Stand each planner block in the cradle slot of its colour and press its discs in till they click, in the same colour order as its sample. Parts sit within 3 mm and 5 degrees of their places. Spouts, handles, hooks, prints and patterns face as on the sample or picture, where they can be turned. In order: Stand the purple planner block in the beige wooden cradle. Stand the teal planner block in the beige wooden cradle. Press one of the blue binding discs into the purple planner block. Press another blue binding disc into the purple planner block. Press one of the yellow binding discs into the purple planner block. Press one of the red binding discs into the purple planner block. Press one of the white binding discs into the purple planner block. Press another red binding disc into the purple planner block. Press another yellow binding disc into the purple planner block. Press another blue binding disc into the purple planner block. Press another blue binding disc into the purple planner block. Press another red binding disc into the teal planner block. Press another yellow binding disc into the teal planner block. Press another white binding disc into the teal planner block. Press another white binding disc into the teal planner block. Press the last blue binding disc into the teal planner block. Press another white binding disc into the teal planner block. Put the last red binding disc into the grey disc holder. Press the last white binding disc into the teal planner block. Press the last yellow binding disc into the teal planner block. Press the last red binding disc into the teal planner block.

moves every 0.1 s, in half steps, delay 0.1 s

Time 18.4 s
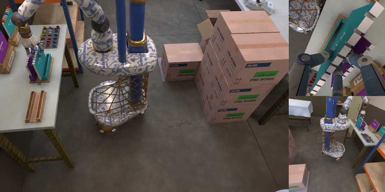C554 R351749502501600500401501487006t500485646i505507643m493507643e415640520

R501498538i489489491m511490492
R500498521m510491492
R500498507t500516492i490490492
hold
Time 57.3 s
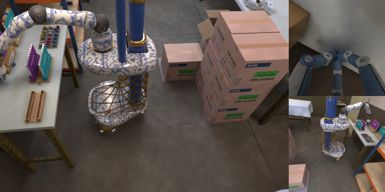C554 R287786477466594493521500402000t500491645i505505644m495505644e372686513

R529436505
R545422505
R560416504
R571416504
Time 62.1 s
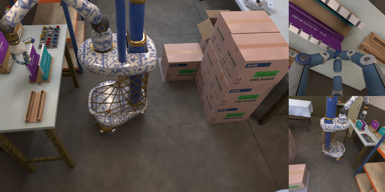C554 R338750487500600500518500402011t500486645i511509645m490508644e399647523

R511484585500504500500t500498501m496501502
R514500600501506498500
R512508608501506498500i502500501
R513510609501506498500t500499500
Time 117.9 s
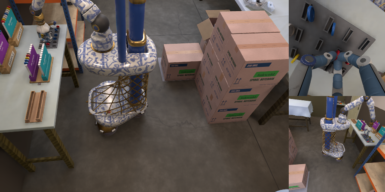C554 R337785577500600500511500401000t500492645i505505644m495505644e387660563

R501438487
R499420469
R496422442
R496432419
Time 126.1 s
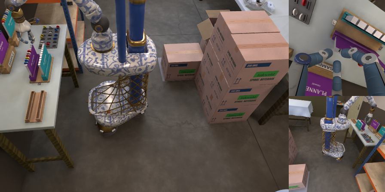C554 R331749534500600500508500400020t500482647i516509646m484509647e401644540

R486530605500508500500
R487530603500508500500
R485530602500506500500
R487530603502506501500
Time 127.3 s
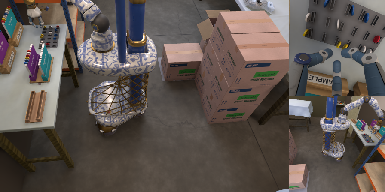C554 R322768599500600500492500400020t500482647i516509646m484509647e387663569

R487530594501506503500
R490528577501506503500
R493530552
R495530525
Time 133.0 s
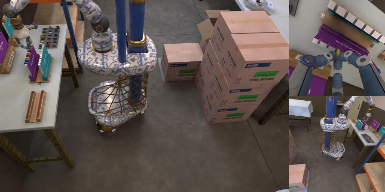C554 R333750518500600500512500401000t500491646i505505644m495505645e400645536

R499516502
R500520500
R500520500
R500520500
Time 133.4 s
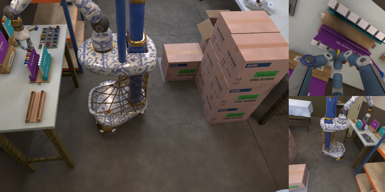C554 R332753518500600500512500401000t500491646i505505644m495505645e399646536

R500524500
hold
hold
R502512501
R502504501t500523485i475484478m526483477
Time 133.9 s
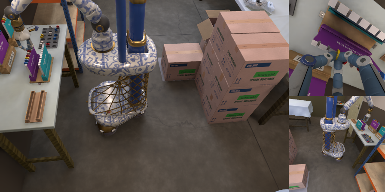C554 R332753518499600500512500401000t500492645i505505644m496506644e398646536

R500504500t500508496i490494494m510493494
R500504500t500499500i500500501m500499500
Rt500499500i501500500m499500500
Rt500499499i501501499m499500499
Rt500499499i501501499m499501499
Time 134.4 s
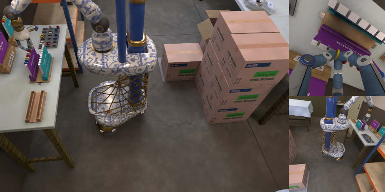C554 R332753518500600500512500401003t500489646i507506645m494507646e398646536

Rt500495500i504502500m495502500
Rt500493501i506502501m492502501
Rt500491502i508502502m490502501
Rt500491502i509502503m495501501
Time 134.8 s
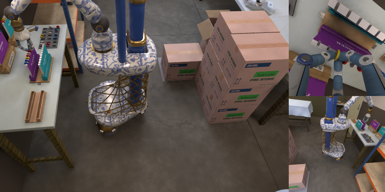C554 R332753518500600500512500401009t500487644i509507644m490509645e398646536

R500498500t500492503i507502503m498500501
R500484500t500495502i504501502
R501470505t500504499i493497497m506496497
R506468529500496500500t500513494i484492491m513492492
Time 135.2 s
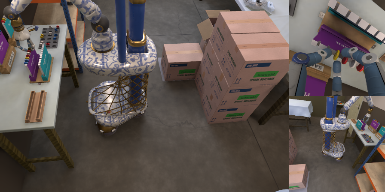C554 R332752518500600500512500401023t500479647i517509647m484509646e399645536

R513480558500494500500t500502500i499500500m499500501
R518502582500492500500i505503503
R520522594500490500500
R521534600500490500500
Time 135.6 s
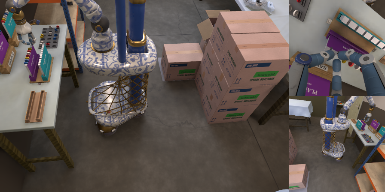C554 R335749529500600500516500401013t500484645i512507645m488507645e403643540

R522538602500490500500e498502531
R521540600501490498500
R522542598501490498500
R520546597500490500500
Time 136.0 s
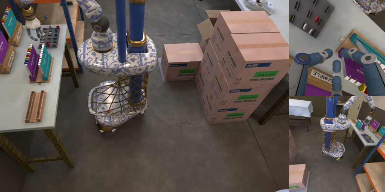C554 R339756550500600500523500403019t500482646i515509647m485509647e403643547

R522548598500488500500
R521548595502488501500
R520546594502490501500
R517544586502492501500
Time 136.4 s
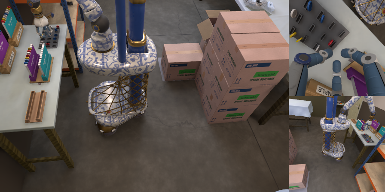C554 R344766570500600499531499405019t500482646i515509647m485509647e400646557

R516542573500492500500
R512540548
R507536525
R502522508
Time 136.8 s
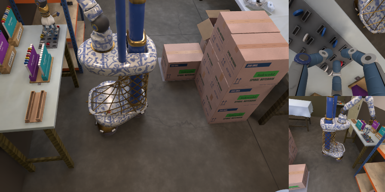C554 R347775585500600499536499407019t500482646i515509647m485509647e398652567

hold
hold
hold
R498512499
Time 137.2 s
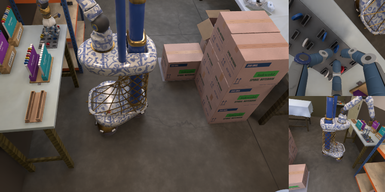C554 R347778586500600500536500407019t500482646i515509647m485509647e396653568

R498526499
R498534499
R500530500
R500520500
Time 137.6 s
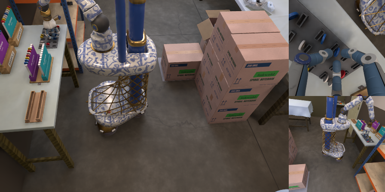C554 R347783586500600500536500407019t500482646i515509647m485509647e394656569

hold
hold
Rt500503500i497498500m503499500
Rt500505500i495497500m505497500
hold
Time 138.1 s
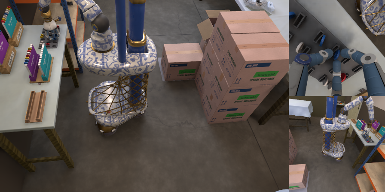C554 R347785586500600500536500407017t500483647i514508647m486508647e393657570

Rt500505500i495497500m505497500
Rt500505500i495497500m505497500
Rt500505500i495497500m505497500
Rt500506497i491495495m509495495
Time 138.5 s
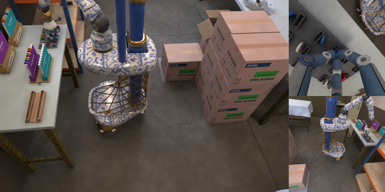C554 R347785586500600500536500407007t500488647i510506648m490506648e393657570

Rt500518488i477486481m523486481
Rt500528479i468480467m534480466
Rt500530477i468479466m533479465
R500496500i467479466m534479465
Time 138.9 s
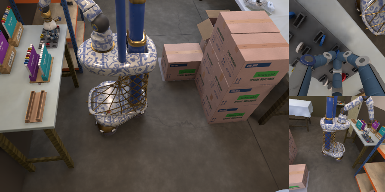C554 R347785586500600500536500407000t500491645i505505645m495504645e393657570

R500482500t500529479
R501464498
R498440487
R495424469
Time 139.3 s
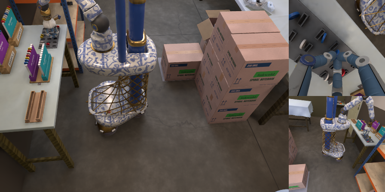C554 R347780586500600500536500407000t500491645i505505645m495505645e395655569

R487428442500506500500
R481440420500510500500
R478450406500512500500
R477452404501512498500
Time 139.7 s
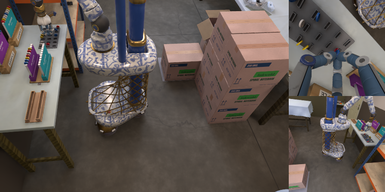C554 R344766573499600500532500405000t500491645i505505645m495505645e401647560

R477452404500512500500
R477454404498512499500
R477454404498510499500
R477454404500510500500
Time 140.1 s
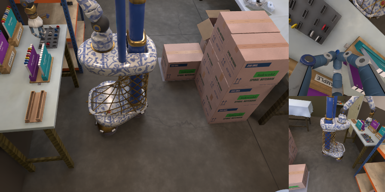C554 R339756553500600500523500403000t500491645i505505645m495505645e403643550

R478456402500512500500
R480464403500512500500
R479476412498510499500
R483488426498508499500
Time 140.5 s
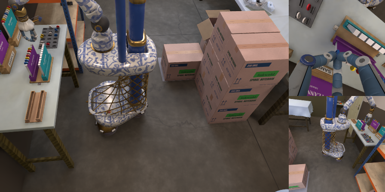C554 R334748532500600501515501401000t500491645i505505645m495505645e404642542

R488506452
R493518475499502502500
R498516492
hold
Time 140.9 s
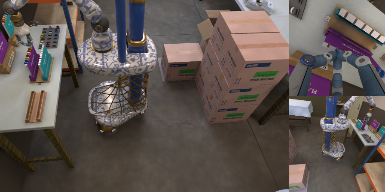C554 R332749523500600500512500401000t500491645i505505645m495505645e401644538

hold
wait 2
R499502502500498500500
R498506503500496500500
R499512502e495504493
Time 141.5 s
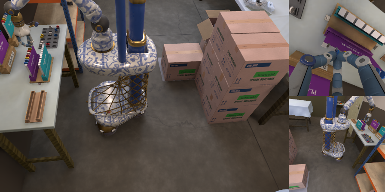C554 R332750523500600500513500401000t500491645i505505645m495505645e400644538

R500518500
R500520500
R499520502
R502520501m533479465
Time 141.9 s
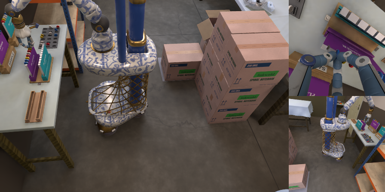C554 R332753523500600500514500401000t500491645i505505645m495505645e399645537

R502526501i468479466
R500526500
Rm533479466
hold
hold
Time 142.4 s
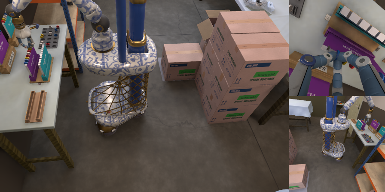C554 R332753524499600500514500401000t500492645i504505644m495505645e399645537

R502516501
R502506501t500522486i474483477m527483477
R500506500t500508496i490493494m510493494
R500506500t500499500i500499500m501500500
Rt500499500i501500500m499500500
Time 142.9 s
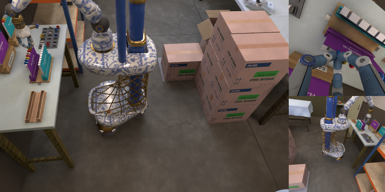C554 R332753524499600500514500401001t500491645i505505645m494505646e399645537

Rt500499499i501501499m499500499
Rt500498499i501501499m499500499
Rt500495500i505502500m494503500
Rt500493501i507502501m492503501
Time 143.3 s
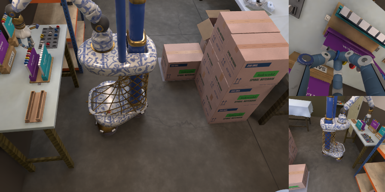C554 R332753523499600500514500401005t500488645i507507645m493507645e399645537

Rt500493502i508502502m490503502
Rt500492502i508502502
R502500501t500493503i507502503m498500501
R502484501t500496502i505501502
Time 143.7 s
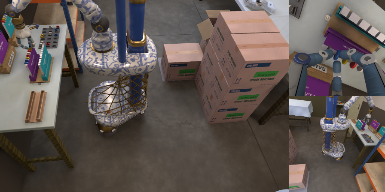C554 R332753524499600500514500401019t500482645i514509646m484509646e399645537

R501470505t500502500i495497498m506497498
R507470532500498500500t500511496i486492493m512493494
R512484564500494500500t500502500i499500500m499500500
R517508591500492500500i504503502
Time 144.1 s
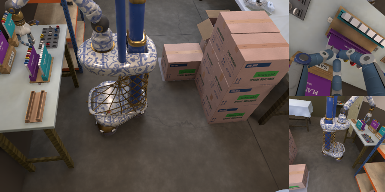C554 R333749528499600500515500401007t500486645i509505643m491505644e401644538

R520528601501490498500
R521538604501490498500
R521540604500492500500
R521540604500492500500i501500500
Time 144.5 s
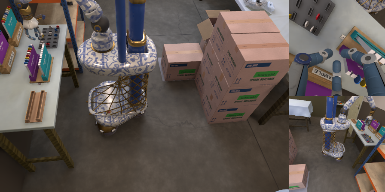C554 R337754549500600500522500402019t500482647i515509646m485509646e403643546

R521542604500490500500
R521544604500490500500
R521544604500490500500
R521544604500490500500
